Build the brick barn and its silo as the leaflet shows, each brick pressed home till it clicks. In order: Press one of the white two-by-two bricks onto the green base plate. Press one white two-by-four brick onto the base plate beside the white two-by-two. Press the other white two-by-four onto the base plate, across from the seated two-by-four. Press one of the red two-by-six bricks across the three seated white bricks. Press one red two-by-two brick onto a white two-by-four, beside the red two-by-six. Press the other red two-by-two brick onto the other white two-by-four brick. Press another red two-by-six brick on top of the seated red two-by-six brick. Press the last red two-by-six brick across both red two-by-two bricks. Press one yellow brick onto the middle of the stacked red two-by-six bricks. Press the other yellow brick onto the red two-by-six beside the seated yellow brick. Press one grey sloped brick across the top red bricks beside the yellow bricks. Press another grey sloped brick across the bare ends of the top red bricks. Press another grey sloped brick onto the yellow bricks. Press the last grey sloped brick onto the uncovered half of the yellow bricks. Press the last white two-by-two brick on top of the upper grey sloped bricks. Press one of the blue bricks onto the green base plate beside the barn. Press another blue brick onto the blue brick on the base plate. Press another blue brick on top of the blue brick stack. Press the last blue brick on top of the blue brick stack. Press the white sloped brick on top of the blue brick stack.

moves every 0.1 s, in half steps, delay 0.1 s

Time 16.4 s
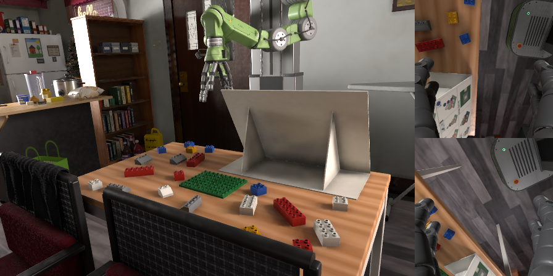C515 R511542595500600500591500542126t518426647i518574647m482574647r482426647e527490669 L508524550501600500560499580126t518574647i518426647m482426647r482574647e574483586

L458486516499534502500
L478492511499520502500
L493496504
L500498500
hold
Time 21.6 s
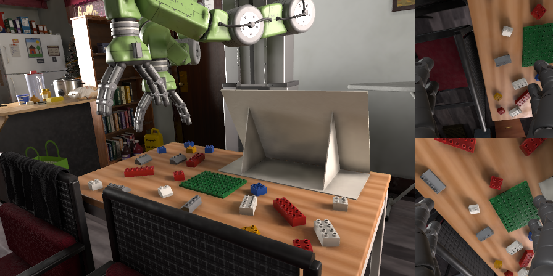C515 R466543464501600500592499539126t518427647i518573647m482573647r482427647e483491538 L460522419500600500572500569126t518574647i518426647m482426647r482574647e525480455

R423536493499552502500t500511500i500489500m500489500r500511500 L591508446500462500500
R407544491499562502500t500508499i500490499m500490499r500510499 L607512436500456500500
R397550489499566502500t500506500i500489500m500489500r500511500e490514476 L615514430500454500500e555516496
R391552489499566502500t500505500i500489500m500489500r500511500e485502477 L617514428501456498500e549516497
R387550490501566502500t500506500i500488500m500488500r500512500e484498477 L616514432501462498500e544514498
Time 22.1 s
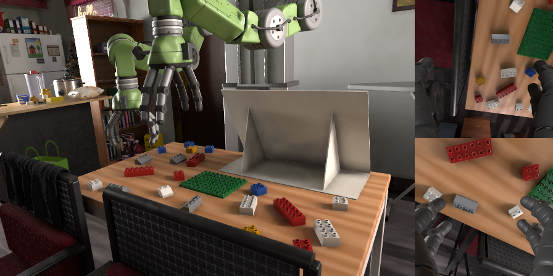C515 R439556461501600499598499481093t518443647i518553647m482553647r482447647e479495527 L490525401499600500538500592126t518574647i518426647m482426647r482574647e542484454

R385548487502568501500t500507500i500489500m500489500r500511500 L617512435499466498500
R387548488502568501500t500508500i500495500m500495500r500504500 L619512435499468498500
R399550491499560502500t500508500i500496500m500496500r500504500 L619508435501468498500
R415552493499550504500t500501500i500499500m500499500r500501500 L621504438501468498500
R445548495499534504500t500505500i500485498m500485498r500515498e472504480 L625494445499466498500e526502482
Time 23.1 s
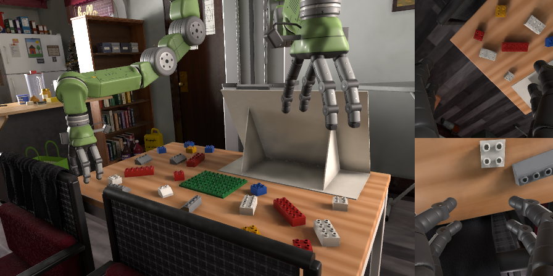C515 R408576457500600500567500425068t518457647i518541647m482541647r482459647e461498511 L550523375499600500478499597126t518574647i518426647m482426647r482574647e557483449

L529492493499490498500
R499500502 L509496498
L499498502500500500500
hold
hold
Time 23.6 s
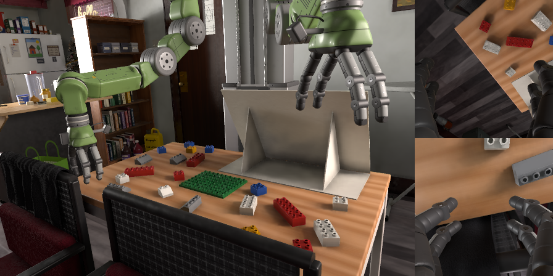C515 R408576457500600500567500425067t518458647i518541647m482541647r482458647e461498511 L555522373500600500472500596126t518574647i518426647m482426647r482574647e559481447

hold
hold
hold
L499498502
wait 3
R510494509500492500500t500505500i500495500m500495500r500505500
R521488516500480500500
R534482526500466500500t500505500i500495500m500495500r500505500
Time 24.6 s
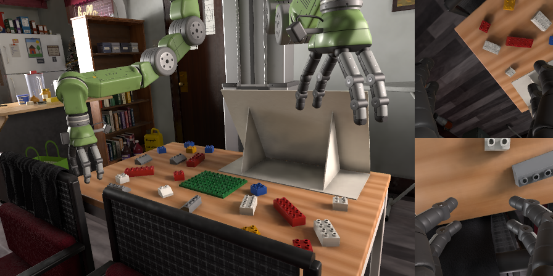C515 R409576458500600500570500428063t518461647i518539647m482539647r482460647e463499513 L555522373500600500472500596126t518574647i518426647m482426647r482574647e559481447

R546478535500454500500t500501500i500499500m500499500r500501500
R556480538500442500500t500510499i500486498m500486498r500514498
R560484537500434500500t500502500i500498500m500498500r500502500
R559494533501436498500t500510498i500487497m500487497r500513497
R553506527501446498500t500498501i500504501m500504501r500496501
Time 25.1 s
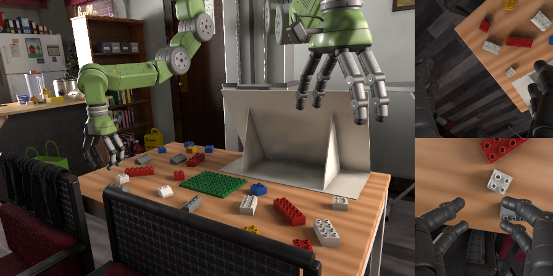C515 R421571466499600500594501465045t518468646i518530646m482530646r482470646e473498523 L555522373500600500472500596126t518574647i518426647m482426647r482574647e559481447

R535522518501464498500t500497501r500496501
R518530509500482500500t500495501
R505520504
hold
hold
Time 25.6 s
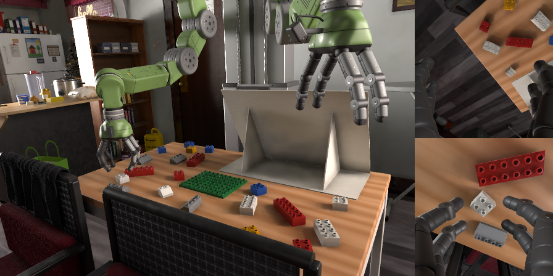C515 R429576470500600500600500494051t518466647i518533647m482533647r482467647e478499528 L555522373500600500472500596126t518574647i518426647m482426647r482574647e559481447

hold
hold
hold
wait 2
R499508502t500505500i500494500m500494500r500505500
R499516502
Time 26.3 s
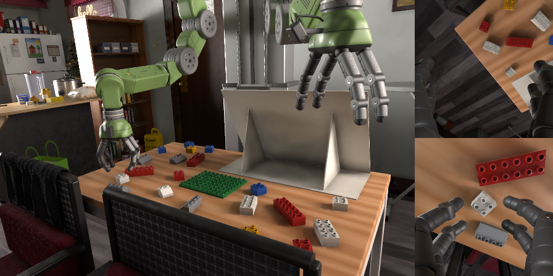C515 R429576470500600500600500493051t518466647i518533647m482533647r482467647e478499528 L555522373500600500472500596126t518574647i518426647m482426647r482574647e559481447

R499524502t500505500i500494500m500494500r500505500
R499528502t500506500i500494500m500494500r500506500
R501526502t500506500i500494500m500494500r500506500
R500520500t500506500i500494500m500494500r500506500
R501512502t500506500i500494500m500494500r500506500
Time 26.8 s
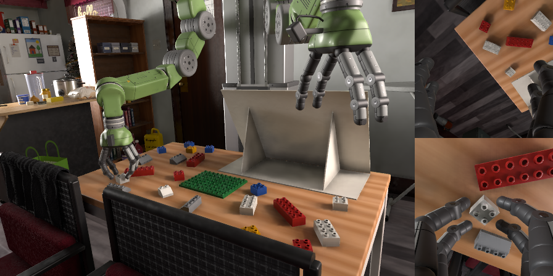C515 R429582470500600500600500493032t518476647i518524647m482524647r482476647e477501527 L555522373500600500472500596126t518574647i518426647m482426647r482574647e559481447

R499504502t500506500i500494500m500494500r500506500
Rt500506500i500494500m500494500r500506500
Rt500506500i500494500m500494500r500506500
Rt500506500i500494500m500494500r500506500
Rt500506500i500494500m500494500r500506500
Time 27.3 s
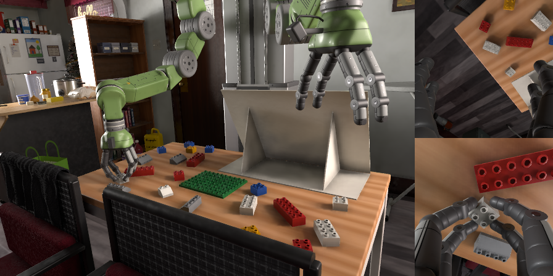C515 R429584470500600500600500493012t518486647i518514647m482515647r482485647e477501527 L555522373500600500472500596126t518574647i518426647m482426647r482574647e559481447

R502496501t500503499i500494499m500498499r500506499
R504480501t500507497i500489496m500489496r500510496
R508462500500498500500t500519490i500473484m500471484r500527485
R538454492500496500500t500529482i500460471m500458471r500540472
R571454482500494500500t500531480i500458468m500457468r500542469
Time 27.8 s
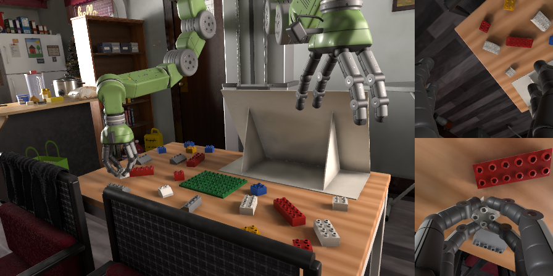C515 R431578469499600500600501494005t519490646i518510646m482511646r482488646e478500528 L555522373500600500472500596126t518574647i518426647m482426647r482574647e559481447

R598466475501490498500t499529481i500459470m500459470
R613480473501488498500t499528482e514490525
R618492470499486498500e507494521
R618496470499486498500e501498513
R619498468501488498500e496504501
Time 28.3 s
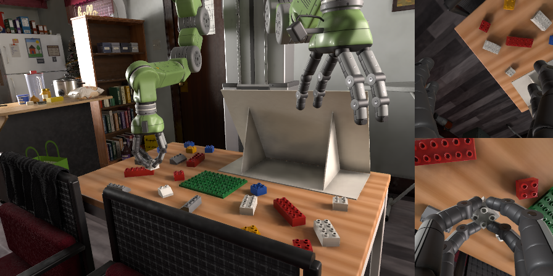C515 R462572461499600500600501506003t520491645i518510646m482510646r482489646e482498535 L555522373500600500472500596126t518574647i518426647m482426647r482574647e559481447

R619498466501490498500e495504488
R618500464499492498500e496504476
R618502462499494498500
R611510466499494498500
R595518470499494498500
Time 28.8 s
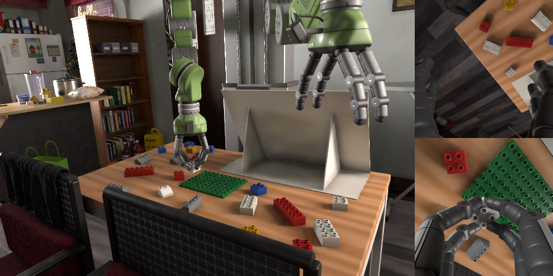C515 R490572453499600500599501512003t520491645i518510646m482510646r482489646e482499530 L555522373500600500472500596126t518574647i518426647m482426647r482574647e559481447

R564528480
R532534490
R513524497 L499498504
hold
hold
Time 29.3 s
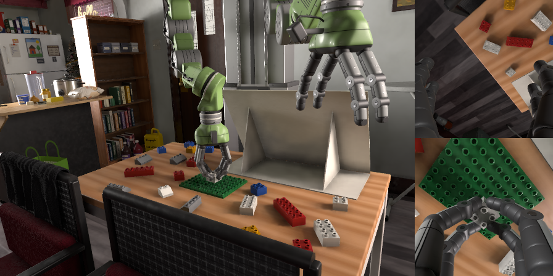C515 R502578449500600500599500514003t520491645i518510646m482510646r482489646e484502523 L555522373500600500472500596126t518574647i518426647m482426647r482574647e559481447

hold
R499508502500498500500
R499516502500496500500
R499514502
R499510502
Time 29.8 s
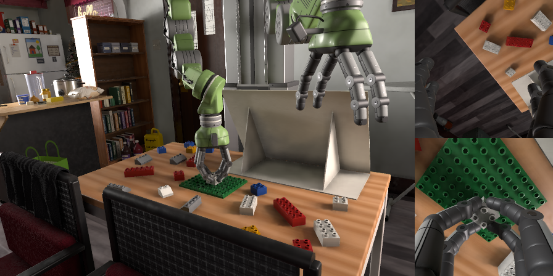C515 R502581449500600500599500516003t520491645i518510646m482510646r482489646e484502522 L555522373500600500472500596126t518574647i518426647m482426647r482574647e559481447

R499512504
R499516504
R498518506502498501500t498527483i501459470m501459470r501542470
R498520508
R498518508502500501500
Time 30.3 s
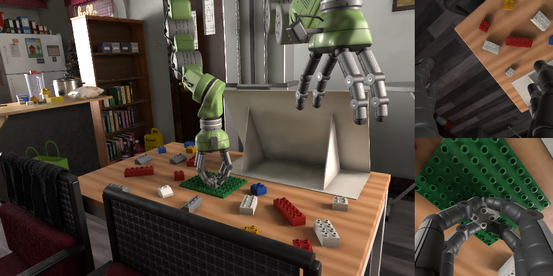C515 R502583449500600500599500517003t519491645i518510646m482510645r482489645e484503522 L555522373500600500472500596126t518574647i518426647m482426647r482574647e559481447

Rt499528482r500541470
R498518508
hold
R498516508t499522488i500467480m500467480r500533480
R498510506t500508497i500487495m500488495r500513495
R499504504500500500500t500499500i500500501m500501500r500500501
R499500502t500499500i500501500r500499500
R499500502t500499500i500501500m500501500r500499500
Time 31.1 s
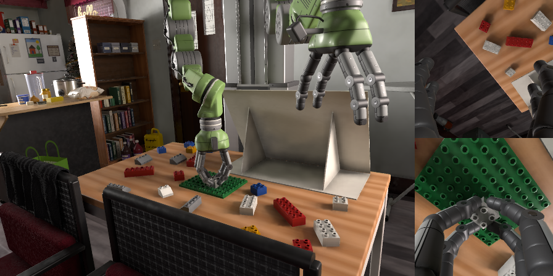C515 R502583449501600500599499517006t520490646i518511646m482511646r482487646e484503522 L555522373500600500472500596126t518574647i518426647m482426647r482574647e559481447

R499498502t500499499i500501499m500501499r500499499
R499492502t499494500i500506500m500506500r500495500
R501476502t499486500i500514500m500514500r500487500
R502456499499496502500t499480501i500521500m500520500r500480500
R517444476499478502500t499481501i500519500m500519500r500481500
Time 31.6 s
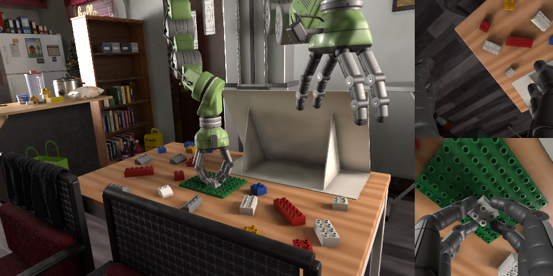C515 R502580449501600500599499517021t519482646i518518646m482518646r482481646e484502522 L555522373500600500472500596126t518574647i518426647m482426647r482574647e559481447

R535442449500456500500t499483500i500517500m500517500r500483500
R549458426500438500500t500484500i500516500m500517500r500484500
R557476414500428500500t500483500i500517500m500517500r500483500
R561490413500422500500t500485500i500517500m500517500r500484500
R562496415500422500500t500490500
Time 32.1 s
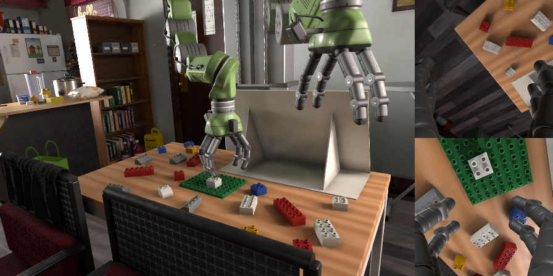C515 R514568431500600500578500563084t519449646i518549647m482549646r482450647e492495502 L555522373500600500472500596126t518574647i518426647m482426647r482574647e559481447

R558506423498426499500m500506500
R549518435499434498500i500502500
R530532458498456499500
R514536479498478499500
R505526495
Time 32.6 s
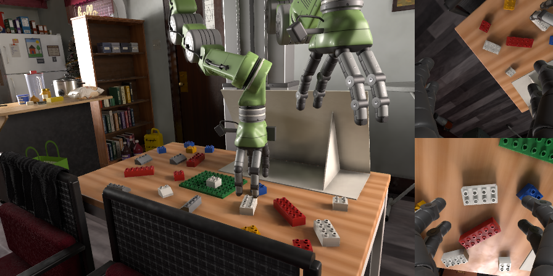C515 R526572415499600501534500594100t519442646i518558647m482558646r482443646e500489484 L555522373500600500472500596126t518574647i518426647m482426647r482574647e559481447

hold
R499502504498500499500
hold
Rt500504500i500497500m500497500r500503500
R499506502t500510500i500492500m500491500r500509500
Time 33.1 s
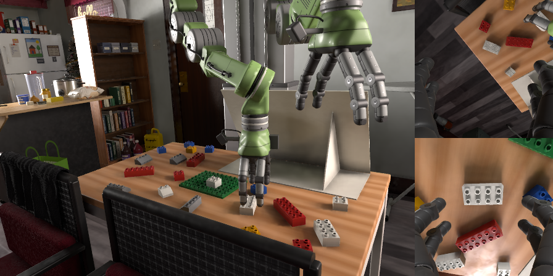C515 R527576414500600500531500595100t519442646i518558647m482558646r482443646e501489482 L555522373500600500472500596126t518574647i518426647m482426647r482574647e559481447

R499516502t500512500i500488500m500487500r500513500
R499524502i500488500m500488500r500512500
R499528502t500505500i500488500m500488500r500512500
R499526502t500503500i500488500m500488500r500512500
R499520502t500505500i500488500m500488500r500511500
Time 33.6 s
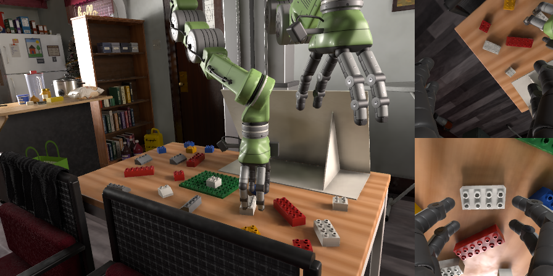C515 R527582414500600500531500595070t519456646i518542647m482541646r482460646e502489480 L555522373500600500472500596126t518574647i518426647m482426647r482574647e559481447

R499510502t500507500i500495500m500495500r500505500
R499504502t500510500i500495500m500496500r500504500
R499502504t500506499i500489498m500491498r500509498
Rt500518496i500469491m500472491r500528491
Rt500531491i500453480m500459482r500541482
